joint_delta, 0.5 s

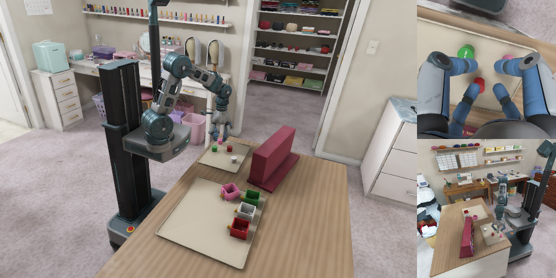R joints 57 -117 15 112 4 52 -5, 344 159 72, 4 -2 -100, 48 88 0, 42, tips 0 -32 156, 29 0 156, 0 29 155, -29 0 156. Torso joints 525. Base. Camera 765 -961 744, -35 79 -50, 90 43 5

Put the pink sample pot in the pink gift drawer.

R450522533451456519510508t500498502i506500502m500505502r494500502
